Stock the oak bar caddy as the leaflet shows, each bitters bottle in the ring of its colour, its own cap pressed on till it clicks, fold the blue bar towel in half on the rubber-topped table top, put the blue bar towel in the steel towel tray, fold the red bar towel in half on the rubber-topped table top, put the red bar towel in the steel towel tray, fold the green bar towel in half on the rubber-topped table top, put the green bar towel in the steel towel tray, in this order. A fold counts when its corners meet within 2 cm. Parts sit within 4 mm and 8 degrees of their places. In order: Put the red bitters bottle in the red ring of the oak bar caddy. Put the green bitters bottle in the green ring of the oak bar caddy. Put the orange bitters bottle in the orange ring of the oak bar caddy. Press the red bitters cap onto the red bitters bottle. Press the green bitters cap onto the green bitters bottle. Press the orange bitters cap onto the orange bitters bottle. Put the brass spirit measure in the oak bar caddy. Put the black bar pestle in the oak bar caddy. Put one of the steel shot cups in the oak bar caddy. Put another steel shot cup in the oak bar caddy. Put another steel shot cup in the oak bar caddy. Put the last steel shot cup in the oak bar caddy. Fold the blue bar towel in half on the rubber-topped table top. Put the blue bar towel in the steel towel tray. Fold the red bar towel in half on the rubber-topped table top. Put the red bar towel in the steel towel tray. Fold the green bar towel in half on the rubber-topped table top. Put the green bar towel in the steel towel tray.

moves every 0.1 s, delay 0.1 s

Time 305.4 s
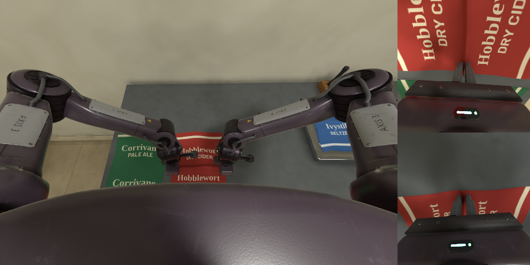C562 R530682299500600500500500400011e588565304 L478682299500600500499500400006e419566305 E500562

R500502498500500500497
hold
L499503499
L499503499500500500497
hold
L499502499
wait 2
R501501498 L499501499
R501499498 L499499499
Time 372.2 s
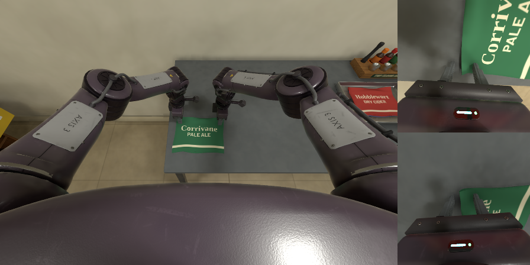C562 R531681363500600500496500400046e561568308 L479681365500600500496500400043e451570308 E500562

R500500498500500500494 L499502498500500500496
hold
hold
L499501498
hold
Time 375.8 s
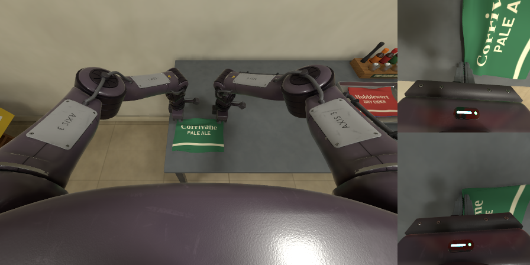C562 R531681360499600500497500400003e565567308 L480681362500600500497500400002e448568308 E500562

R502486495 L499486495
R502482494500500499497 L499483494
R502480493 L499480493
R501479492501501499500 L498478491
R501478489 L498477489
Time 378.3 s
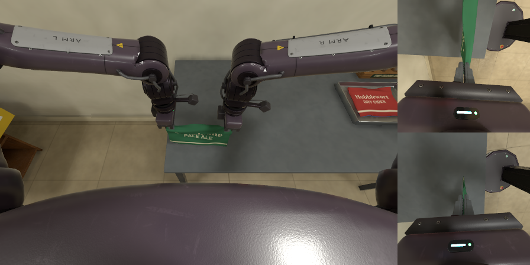C562 R530630320500600501496501400003e595533300 L478630323500600501496501400002e413533302 E500562

R501485484e501488496 L498485484e500483495
R501487487e502493497 L499487487e499489496
R501489489 L499490489
R501492491 L499492491
R501494493 L498494493
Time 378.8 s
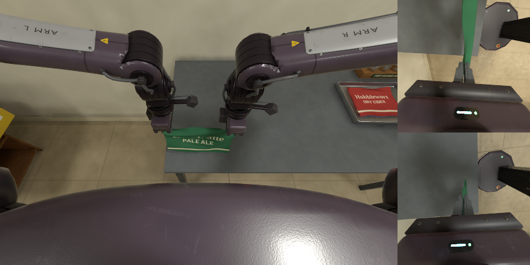C562 R530622313500600501496501400003e596526298 L478623315500600501496501400002e411526299 E500562

R500496495e498493499 L498496496
R501497497e497492499 L499497497
hold
hold
hold
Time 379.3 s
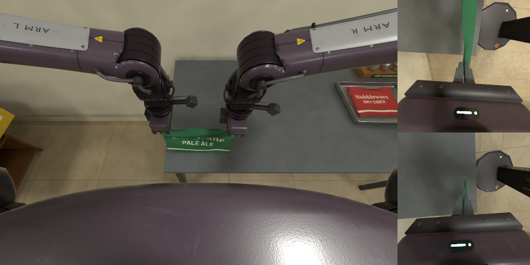C562 R530620311500600501496501400003e596524297 L478621314500600500496501400002e410526298 E500562

hold
hold
hold
hold
hold
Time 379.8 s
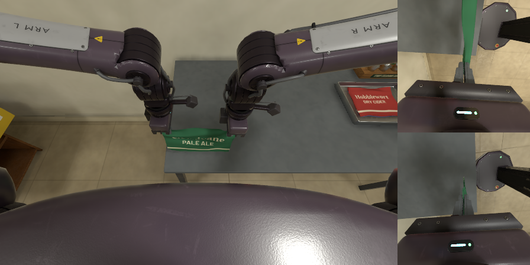C562 R530620311500600501496501400003e596524297 L478621314500600500496500400002e410526298 E500562

hold
hold
hold
hold
hold
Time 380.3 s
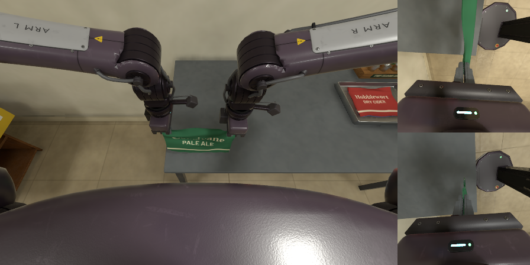C562 R530620311500600501496501400003e596524297 L478621314500600500496500400002e410526298 E500562

hold
hold
B500498500
B501495500
B502490500
B503486500
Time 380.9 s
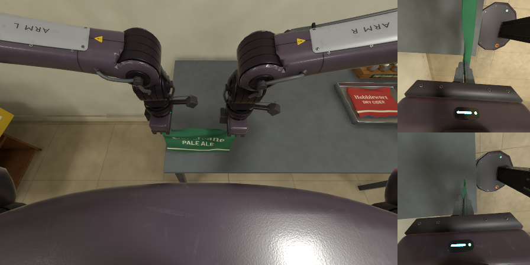C562 R530620311500600501496501400003e597524297 L478621314500600501496501400002e411526298 E500562

B504482500
B505478499
B506474499
B507470500
B508466500
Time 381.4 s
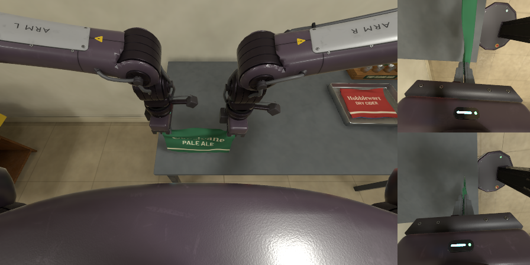C562 R530620311500600501496501400003e595524296 L478621314500600500496500400002e409526298 E500562

B508463499
B508460499
B509457500
B511453500
B511450499
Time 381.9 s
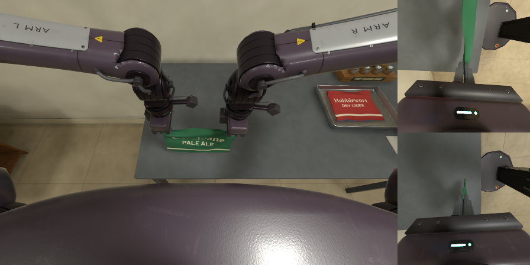C562 R530620311500600501496501400003e594524296 L478621314500600501496501400002e408526298 E500562

B511447499
B512445499
B513443499
B513440499
B513438499
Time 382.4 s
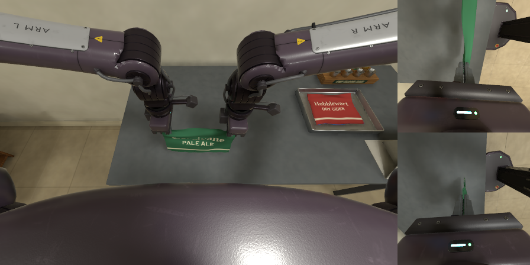C562 R530620311500600501496501400003e593524296 L478621314500600500496500400002e407526298 E500562

B514437499
B514436499
B515435499
B515434499
B515433499
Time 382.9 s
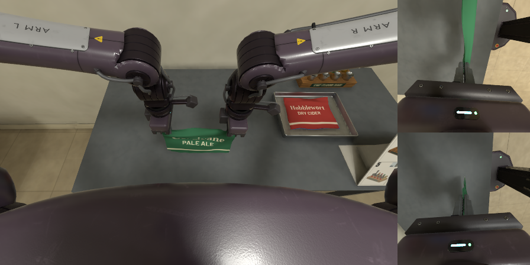C562 R530620311500600501496501400003e593524296 L478621314500600500496501400002e407526297 E500562

B515432499
R501500498 B515432500
B515432500
B514432499
B514433499
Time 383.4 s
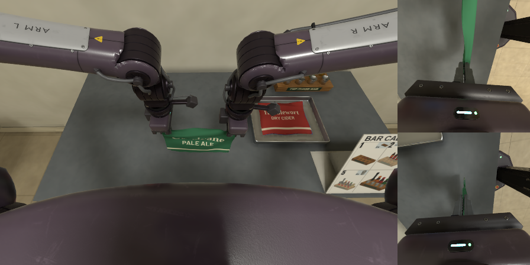C562 R530620311500600501496501400003e592524296 L478621314500600500496500400002e406526297 E500562

B514435499
B515435499
B514437499
B513438499
B513440499
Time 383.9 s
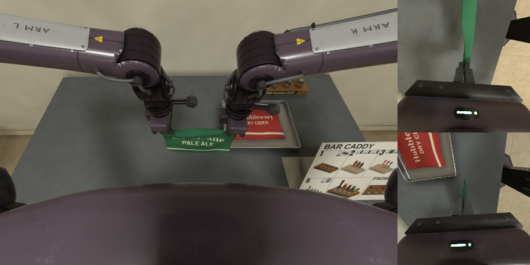C562 R529620311500600501496501400003e593524296 L478621314500600500496500400002e407525297 E500562

B513442499
B512445499
B512447499
B511450500
B510453500
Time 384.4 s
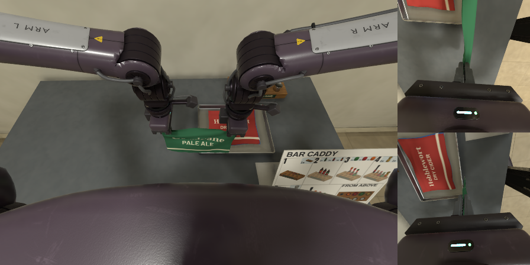C562 R529620311500600501496501400003e593524296 L478621314500600500496500400002e407526298 E500562

B510456499
B509459499
B508463500
B507466500
B507470499
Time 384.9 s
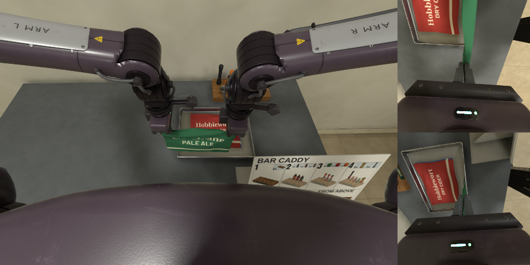C562 R529620311500600501496501400003e594524296 L478621313500600500496500400002e408525298 E500562

B506474499
B505478500
B504481500
B503485500
B502489500
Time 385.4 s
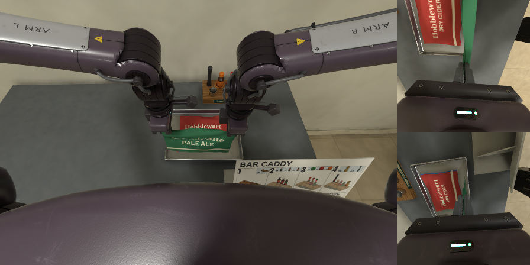C562 R529620311500600501496501400003e595524297 L478621313500600500496500400002e409525298 E500562

B501494500
hold
hold
hold
hold
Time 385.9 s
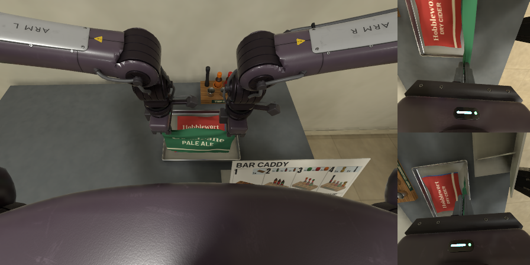C562 R530620311500600501496501400003e596524297 L478621314500600500496500400002e410526298 E500562

hold
R501500499500500500500 L501499499500500500500
hold
hold
hold
R501500499 L500501499
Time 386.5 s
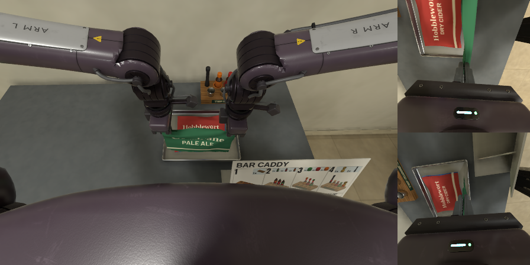C562 R529620311500600501496501400003e596524297 L478620314501600501496501400002e410526298 E500562

R501502500 L501502499
R502504501 L501504500
R503506501 L502506500500499501500
R504508502500499500500 L503509500
R505510503 L504511501500499500500
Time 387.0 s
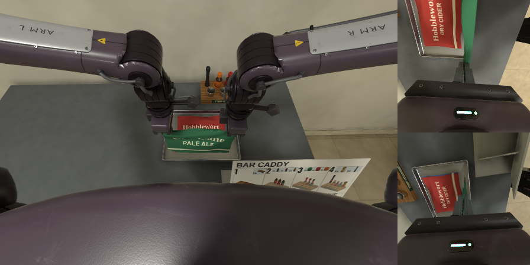C562 R530622312500600501496501400003e597525297 L479622314500600500497500400002e411526299 E500562

R506513504500499500500 L505513502500499500500
R507515505 L506515503500499500500
R506516506500499500500 L506517504500498501500
R505517508500498500500 L504518506
R504517510 L502518509
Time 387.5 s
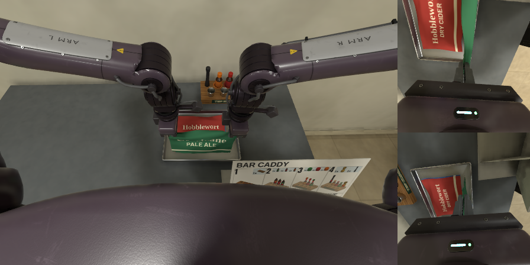C562 R533630315500600500499500400003e598529298 L482630316500600500499500400002e415531303 E500562

R501516512500500500500 L500516513
R500515514 L499515515
R500513516e489506507 L499514516
R500512517e488505507 L499513516
R501513516 L499513516
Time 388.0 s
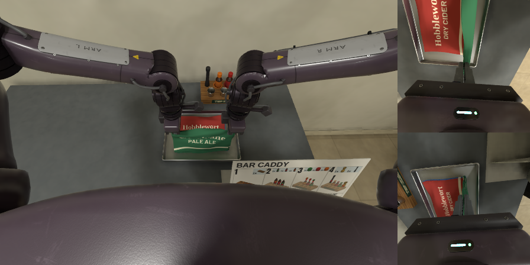C562 R534639323500600500500500400003e595533300 L482639323500600500500500400002e419536305 E500562

R500514515 L499514515500500500500e508505504
R500514515 L500514515
R500514514 L500514515
R500514515 L499515515
R500515514 L499515514
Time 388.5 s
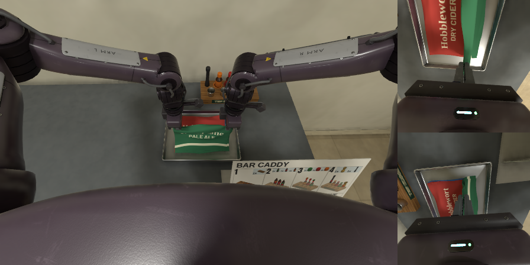C562 R534646332500600500500500400003e591538303 L482647332500600500500500400002e423540307 E500562

R500515514 L499515514
R500515514 L499515514
R500514515 L499514514
R501514515 L499514515
R500514515 L500514515
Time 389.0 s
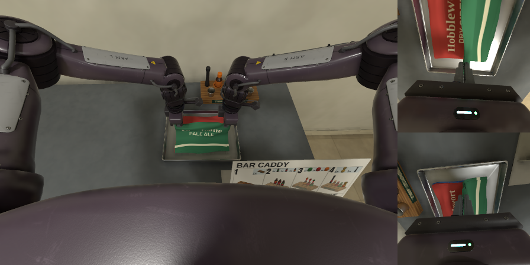C562 R534655340500600500500500400003e586543306 L482655340500600500500500400002e428545309 E500562

R500513515 L499514515
R500513515e483508506 L499513515
R500513516e482510506 L499513515
R501513516 L500513515
R500513515 L499513516
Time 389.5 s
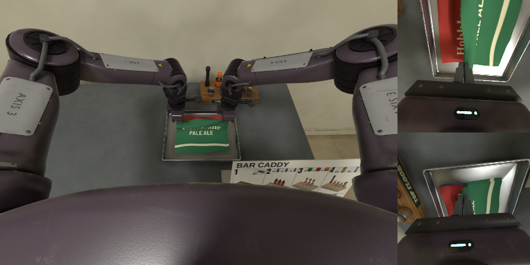C562 R534663349500600500500500400003e579549308 L482663349500600499500499400002e434551310 E500562

R500513515 L499513515
R500512513e486520501 L500512513
R501511511 L500511511
R501510509 L499510510
R500508508 L499509508
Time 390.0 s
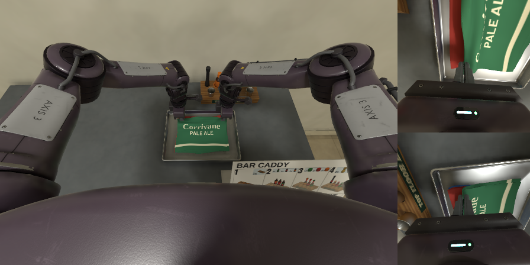C562 R534671357500600500500500400003e572557309 L482670358500600500500500400002e442558310 E500562

R500506506 L499506506
R500504505 L499504503
R500503502e492512499 L499502502
R501502500e495512499 L499501501
hold
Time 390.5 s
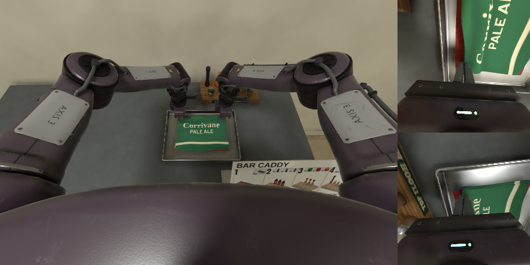C562 R534674361500600500500500400003e568562309 L482674361500600500500500400002e447562310 E500562

hold
L499499498
hold
R500499499500500500523 L499499498500500500524
hold
hold
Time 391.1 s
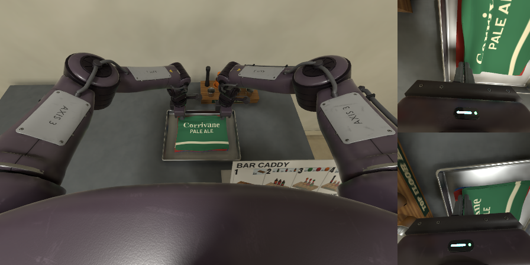C562 R534675362499600500500500400003e568562309 L482674362500600500500500400002e447562310 E500562

hold
hold
hold
hold
hold
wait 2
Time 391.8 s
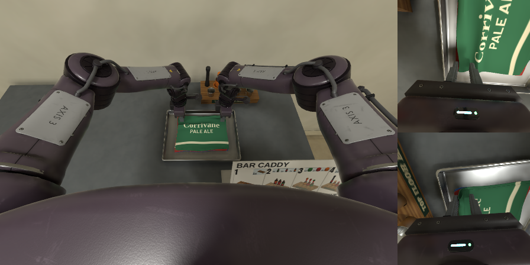C562 R534675362499600500500500400026e568562309 L482674362500600500500500400026e447562310 E500562

R500498498
R500497498 L500497499
R500495498 L500495499
R500490498 L500490498
R501486498500500499503 L499486498500500500503
R501481498 L499481498
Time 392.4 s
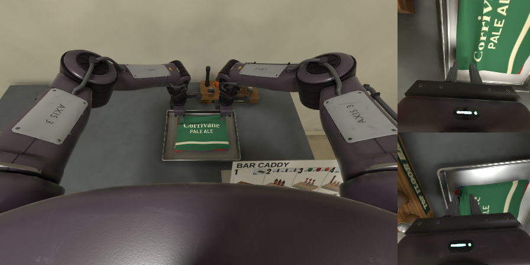C562 R534672361500600500500500400026e569561309 L482672362500600500500500400026e446560310 E500562

R501477497500500500504 L498477496500500500504
R504474494500500500500 L495473494
R508471491500500500511 L492471489500500500510
R512472486 L488473484
R516476481500500500504 L484476479500500500505
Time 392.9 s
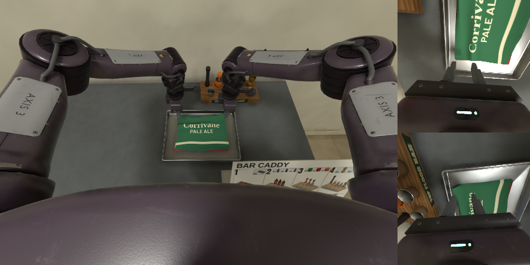C562 R536658359500600500500500400037e576553308 L480658358500600500500500400036e438551310 E500562

R518479478 L482478477
R520480477499500499505 L482480476500500500504
R520480477e525485489 L482481476
R520480478500500500505e524484487 L481481476499500500505
R519480478 L481481476
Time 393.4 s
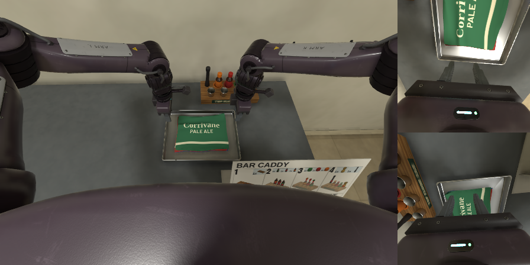C562 R547647347501600500500500400051e593544303 L470647347500600501500501400050e420542306 E500562

R519480478499500500504 L481481476500500500504
R519481479 L482480477
R518482479500500500503 L483482478500500500503
R516484481 L485485480
R514486484 L487487483
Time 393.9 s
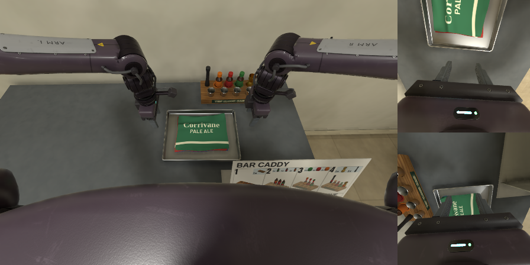C562 R557636337500600501500501400058e607537293 L460637335500600501500501400057e405536298 E500562

R511489488 L489489487
R508492490 L492491489499500500503
R505494493 L495494493
R503496496499500500503 L496497495
R502498497 L498498497
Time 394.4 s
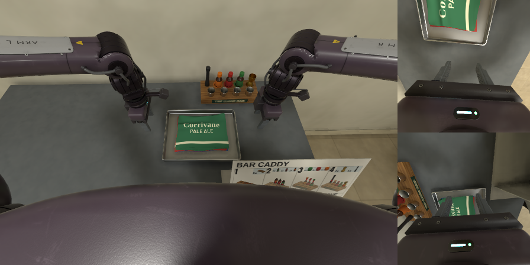C562 R562632331500600500500500400058e614535287 L456632329500600500500500400060e399534292 E500562

hold
hold
hold
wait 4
R499500499 L500500499
hold
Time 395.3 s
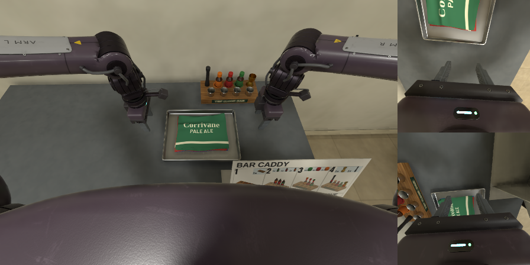C562 R562632331500600500500500400061e614535286 L455632329500600500500500400060e398533292 E500562

hold
hold
hold
hold
hold
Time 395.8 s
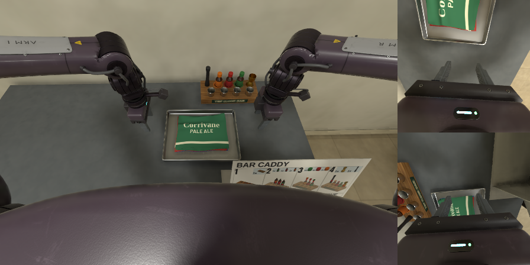C562 R562632331500600500500500400061e614535286 L456632329500600500500500400060e398534292 E500562

hold
hold
hold
hold
hold
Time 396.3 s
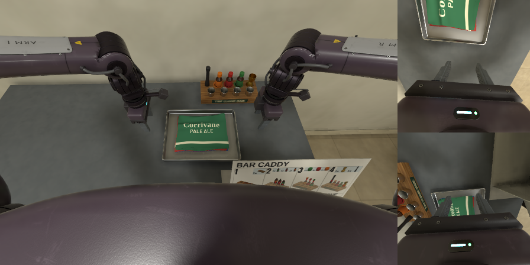C562 R562632331500600500500500400061e614535286 L456632329500600500500500400060e398534292 E500562

done
